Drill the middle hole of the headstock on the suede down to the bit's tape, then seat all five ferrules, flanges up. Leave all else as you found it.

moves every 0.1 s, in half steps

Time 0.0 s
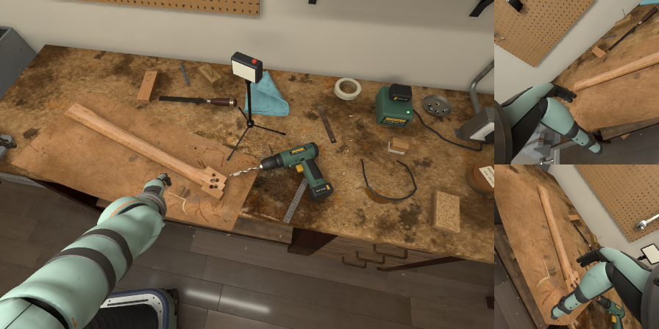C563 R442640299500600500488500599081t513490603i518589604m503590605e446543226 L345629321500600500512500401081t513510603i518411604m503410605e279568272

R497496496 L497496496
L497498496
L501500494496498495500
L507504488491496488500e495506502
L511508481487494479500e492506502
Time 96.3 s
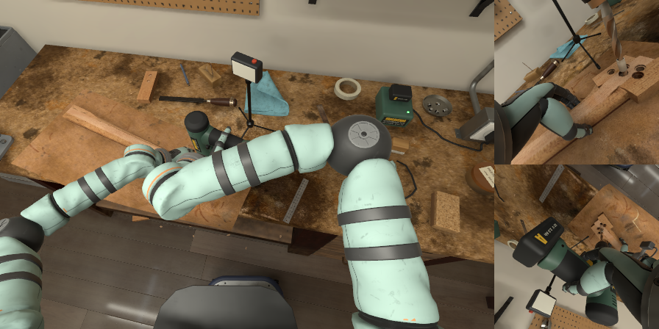C563 R480617331541497591483598511053t514524606i525572607m504607601e533581300 L442684345516598492457500410038t512486604i517436605m503435605e372629276

Rm506508494
R500496496498498499500m501502498
R500496496499498497500m498498502
R503496495499500497500m496496503
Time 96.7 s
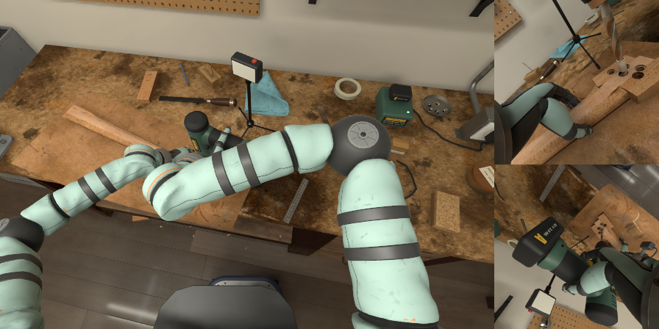C563 R479617331540496591484598511055t514524606i525572607m506611599e533581300 L442684345516598492457500410038t512486604i517436605m503435605e372629276

hold
R502494497497500501500
R502494497496500503500
R503494495496500503500
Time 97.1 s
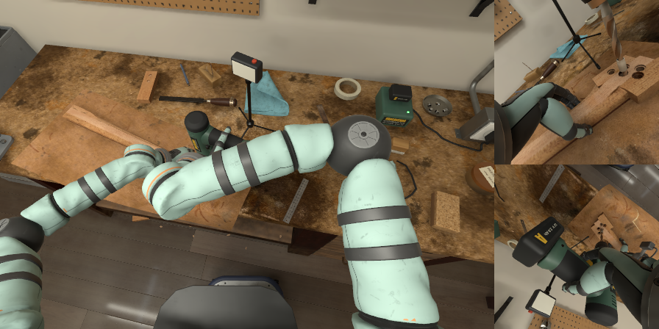C563 R479617331541498591483598510054t514524606i525572607m504609600e533581300 L442684345516598492457500410038t512486604i517436605m503435605e372629276

hold
R502494497500500500500
R502496497503500499500
hold
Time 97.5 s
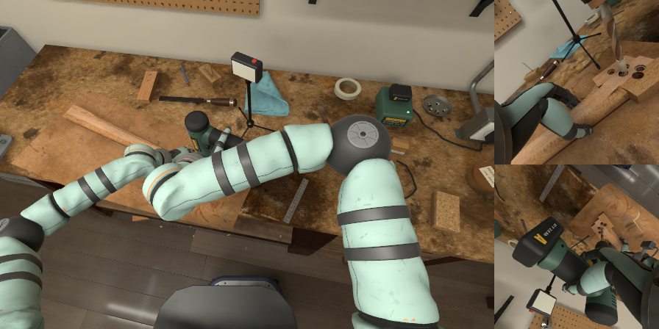C563 R479617331541496591483598512053t514524606i525572607m504609600e533581300 L442684345516598492457500410038t512486604i517436605m503435605e372629276

hold
R503494495497498501500
hold
R502494497497500501500
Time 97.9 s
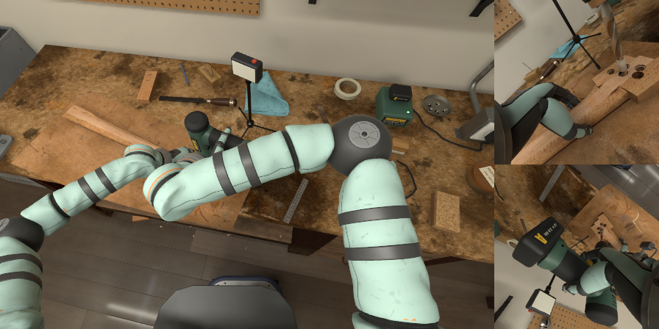C563 R479617331540497592483598511053t514524606i525572607m504609600e533581300 L442684345516598492457500410038t512486604i517436605m503435605e372629276

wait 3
R503496495
hold
R503494495500500500500
hold
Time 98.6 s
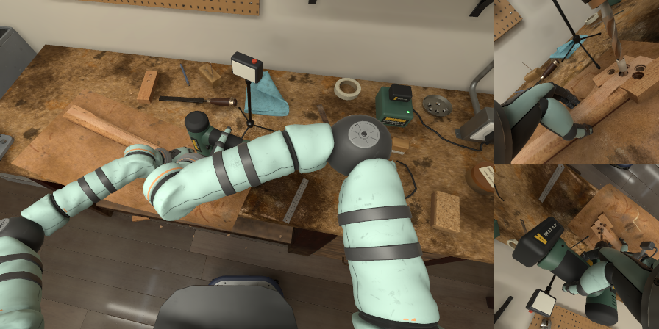C563 R480617331541497591483598511053t514524606i525572607m504609600e533581300 L442684345516598492457500410038t512486604i517436605m503435605e372629276

hold
hold
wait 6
R502496497500500500500
hold
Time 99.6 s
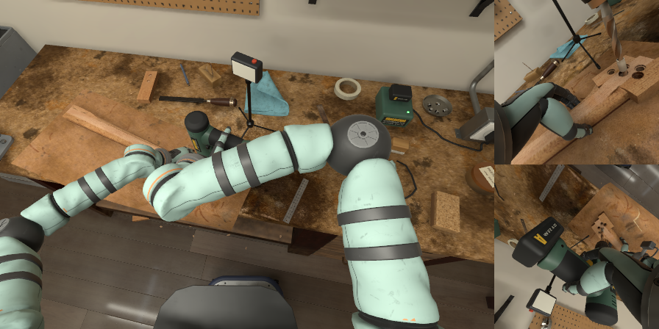C563 R479617331541496591483598512053t514524606i525572607m504609600e533581300 L442684345516598492457500410038t512486604i517436605m503435605e372629276

hold
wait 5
R503494495502500501500
hold
hold
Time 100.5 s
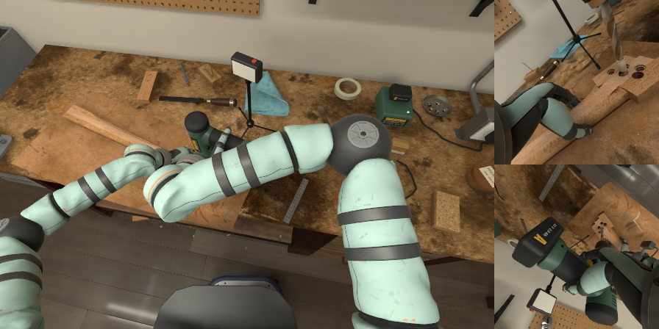C563 R480617330541495591483598513053t514524606i526572607m504609600e533581300 L442684345516598492457500410038t512486604i517436605m503435605e372629276

hold
hold
R502496497
Lt504466488
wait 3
R502494497502500501500
hold
hold
Rm499499501
Rm498498502
hold
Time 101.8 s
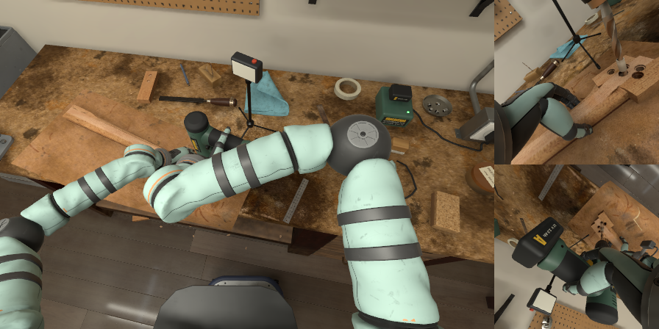C563 R479617330541495591482598513053t513525606i526572607m504608601e533581300 L442684345516598492457500410038t512486604i517436605m503435605e372629276

Rm497498502
hold
Rm498499500
hold
R502496497501500503500
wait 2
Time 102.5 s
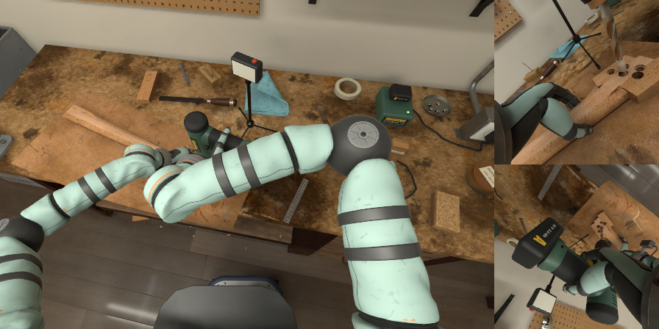C563 R479617331541495591482597513052t513525606i526572607m503607602e533581300 L442684345516598492457500410038t512486604i517436605m503435605e372629276

hold
hold
hold
hold
R502496497502500501500
hold
hold
hold
hold
hold
hold
R502494497502500501500
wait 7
R504496497502500501500
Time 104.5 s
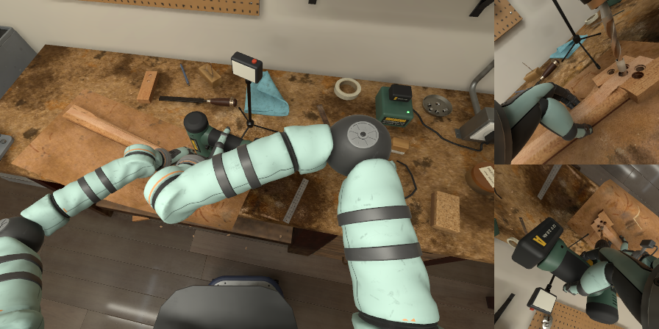C563 R479617330540494591481597514052t513525606i526572607m504607602e533581300 L442684345516598492457500410038t512486604i517436605m503435605e372629276

hold
hold
R502496497503500499500
hold
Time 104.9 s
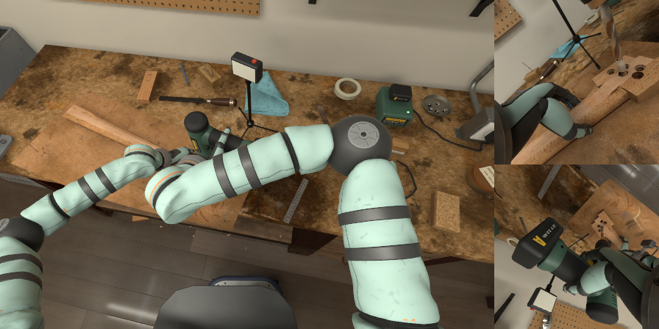C563 R479617331540494591482597515052t513525606i526572607m504607601e533581300 L442684345516598492457500410038t512486604i517436605m503435606e372629276

hold
R502496497500500500500
hold
R502498497500500500500
R502498497499500497500
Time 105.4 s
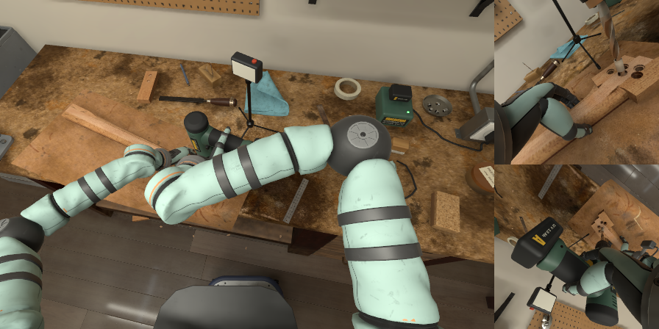C563 R479617330540494591482597514052t513524606i526572607m503606602e533581300 L442684345516598492457500410038t512486604i517435605m503435605e372629276

R502500497 Lt504467489m501516495
R502500497498500499500
hold
R502500497498500499500
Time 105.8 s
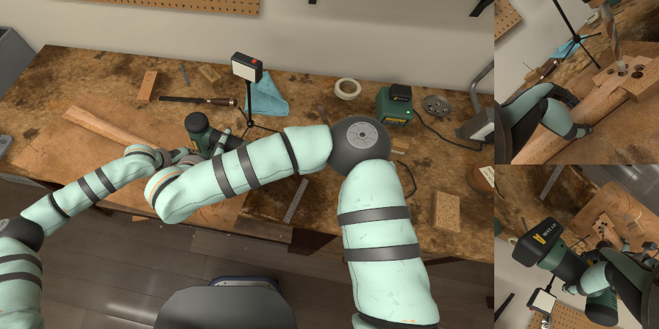C563 R480617330540494591484598514052t514524606i525571607m503606602e533581300 L441684345516598492457500410038t512486604i517435605m504435605e372629276

hold
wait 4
R502498497
R502496497499500502500
hold
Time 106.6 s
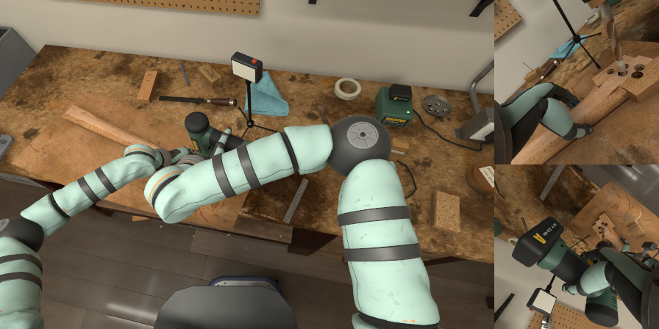C563 R480617331540494591483598513052t514524606i525571607m503606602e533581300 L441684345516598492457500410038t512486604i517435605m504435605e372629276

R500498496
hold
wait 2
R502496497501500503500
Re503512502
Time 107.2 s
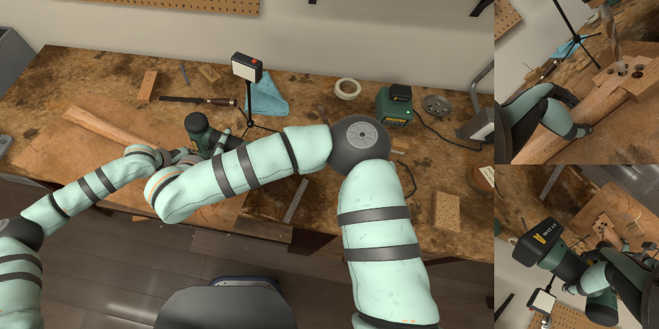C563 R479617330540494591483598513052t514524606i525571607m503606602e533581300 L441684345516598492457500410038t512486604i517435605m504435605e372629276

R502496497
hold
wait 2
R502494497
R502494497501500503500
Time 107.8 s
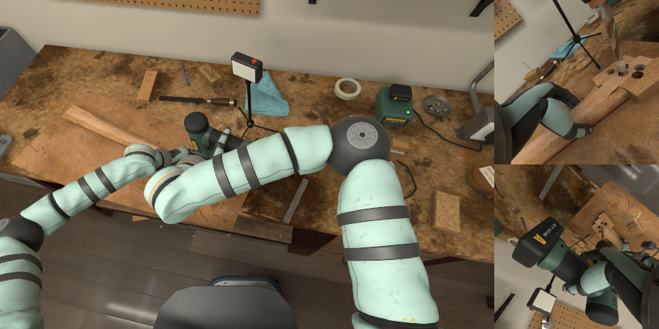C563 R479617330540494591483597514052t514524606i525572607m503606602e533582300 L441684345516598492457500410038t513486604i517435605m504435605e372629276

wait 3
R502494497500500500500
hold
hold
R503496495
hold
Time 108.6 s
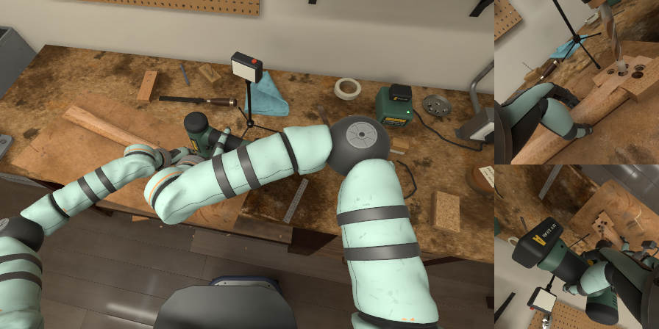C563 R479617330540493591482597515052t513524606i525572607m503607602e533582300 L441684345516598492457500410038t513486604i517435605m504435605e372629276

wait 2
R502492497
R502490497499500502500
R502488497
R503484495496500503500
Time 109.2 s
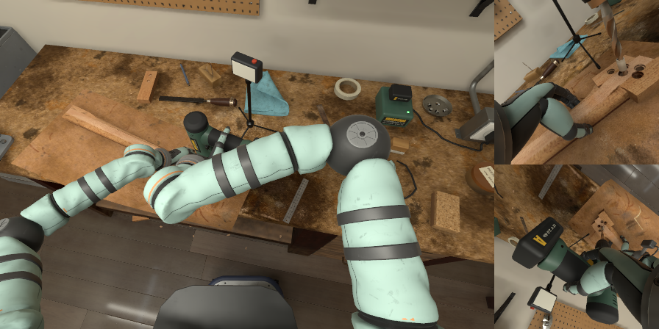C563 R479617331540494591482597515052t513525606i526572607m504607601e533581300 L442684345516598492457499410038t513486604i517436605m504435605e372629276

R503484495
R503488495
Rm499502499
R502492497m498503498
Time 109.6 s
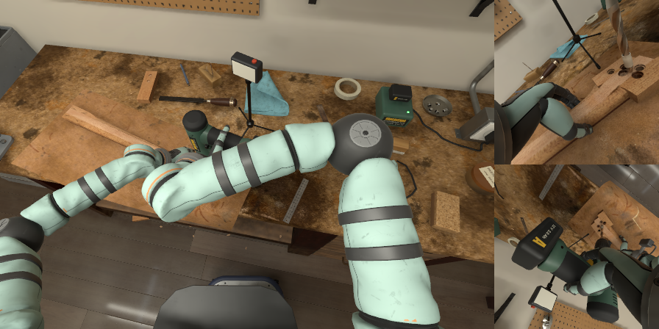C563 R479615330540495591482597513052t512525606i526572607m505607601e533580300 L442684345516598492457500410038t513486604i517435605m504435605e372629276

hold
Rm496503498
Rm494502498
Rm493502498
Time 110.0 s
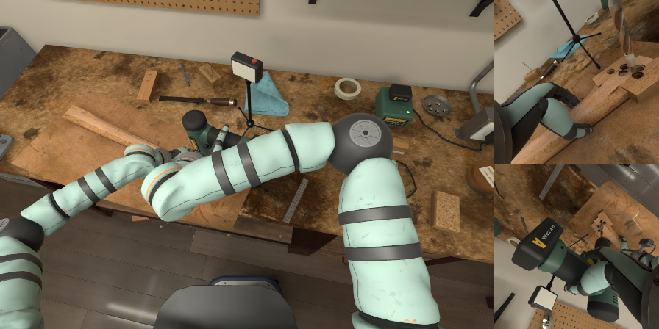C563 R479615331540495591482597513052t511526606i526573607m505608600e533580300 L442684345516598492457500410038t513486604i517435605m504435605e372629276

hold
hold
R503490495
R503488495501500503500
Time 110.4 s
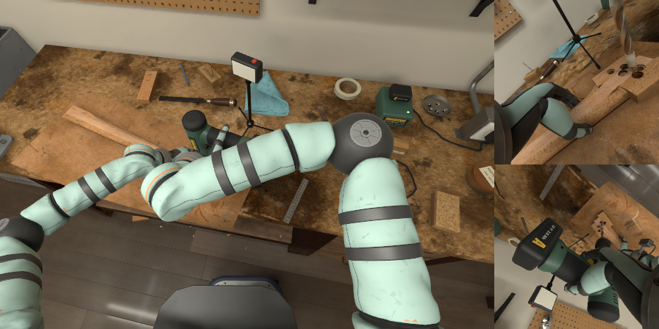C563 R479615330540495591482598513052t511526606i526573607m504608600e533580300 L442684345516598492457500410038t513486604i517435605m504435605e372629276

R504490497503500504500
R507494499503500506500
R508496498505500507500
R508498498505500507500
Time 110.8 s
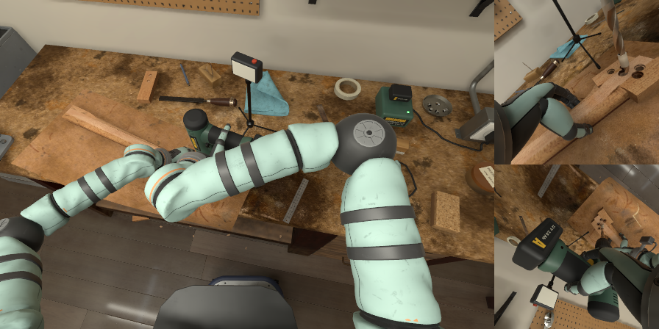C563 R480615331540494591479597516052t511526606i526573607m504608600e534580300 L442684345516598492457499410038t513486604i517436605m504435605e372629276

hold
R502498497
hold
hold
R503494495501500503500
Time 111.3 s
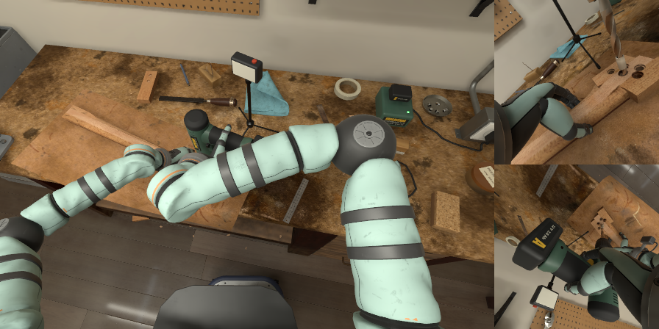C563 R480616331540494591478596516052t511526606i526573607m504608600e535581300 L442684345516598492457500410038t513486604i517435605m504435605e372629276

hold
hold
R503492499
R503494499
R504496497
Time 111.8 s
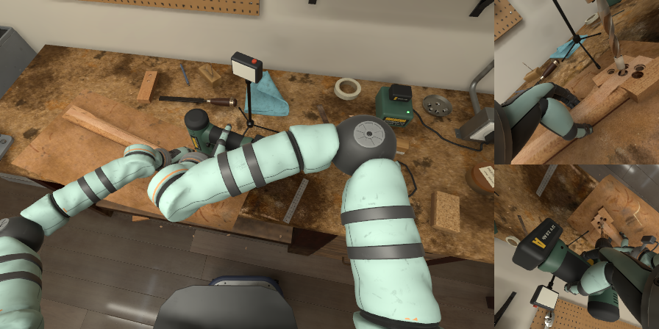C563 R480616331541494591478596516052t511526606i526573607m504608600e535582300 L442684345516598492457500410038t513486604i517435605m504435605e372629276

hold
R503496495
R502498497
hold
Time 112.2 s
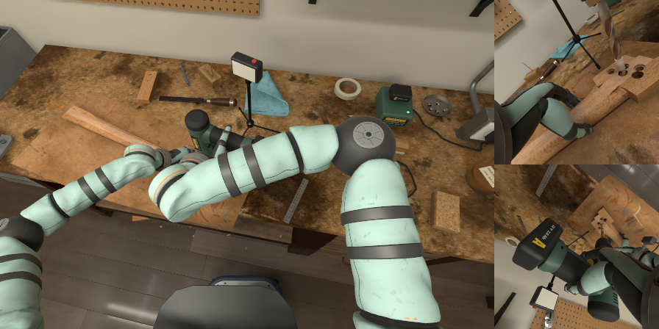C563 R480616332540494591478596516052t511526606i526573607m504608600e535582301 L442684345516598492457500410038t513486604i517435605m504435605e372629276

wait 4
R503494495
hold
R503494495
R503496495
hold
hold
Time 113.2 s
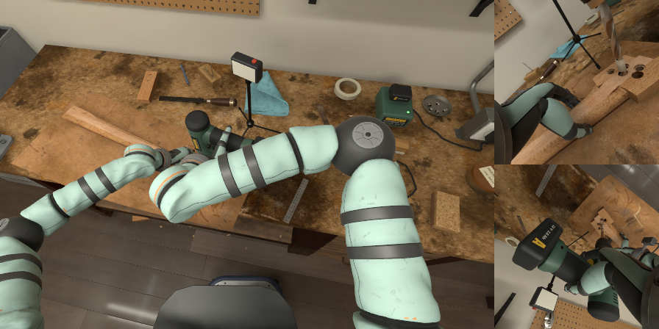C563 R480617331540494591478596516052t511526606i526573607m504608600e535582301 L442684345516598492457500410038t513486604i517435605m504435605e372629276

R504494497
R504496497
hold
hold
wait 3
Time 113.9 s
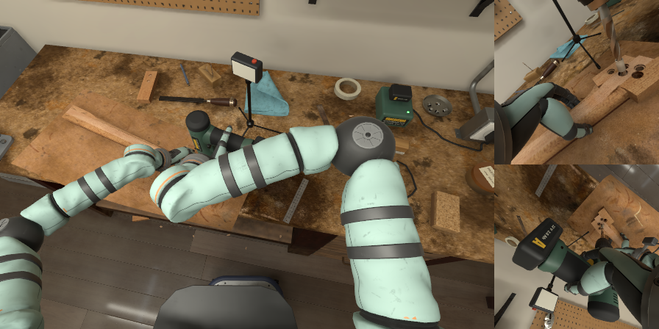C563 R481617332540494591478596516052t511526606i526573607m504608600e535583301 L442684345516598492457500410038t513486604i517435605m504435605e372629276

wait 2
R503496495
R503498495500500500500
hold
R502498497498500499500
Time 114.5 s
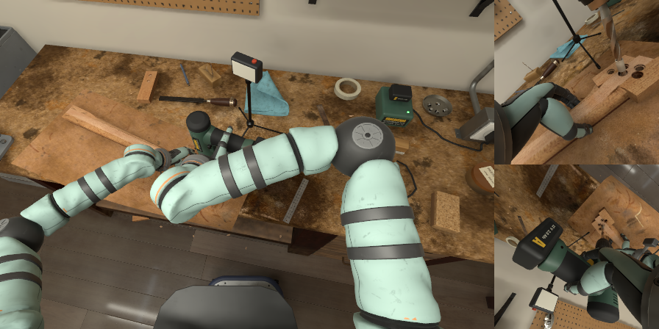C563 R481617331540493591479596516052t512526606i526573607m503608600e535583301 L441684345516598492457500410038t513486604i517435605m504435605e372629276

R502500497499500497500
R502502497499500497500
R502502497499500497500
R502504497499500497500
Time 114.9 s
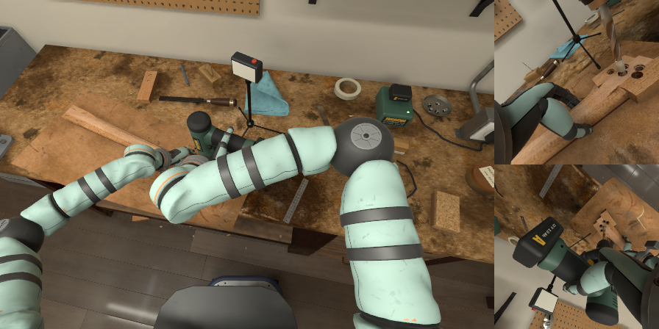C563 R481618331540492591482597516052t514525606i525572607m502608600e534583301 L441684345515598492457500410038t513486604i517435605m504435605e372629276

hold
R499504497498502499500
hold
hold
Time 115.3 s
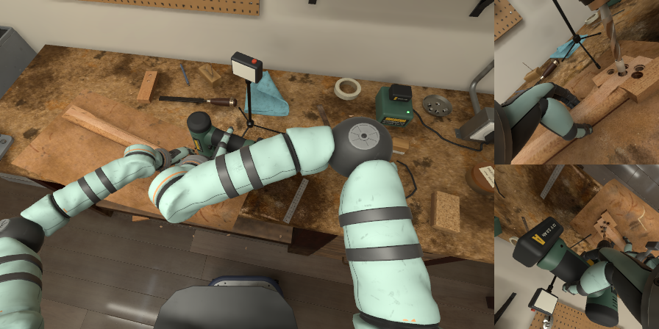C563 R481618331540493591484597515053t514524606i525572607m502608600e534582301 L441684345515598492457500410038t513486604i517435605m504435605e373629276

R502502497500500500500
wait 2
Rm502492503
Ri493467494m502482505
Ri494468494m501484504
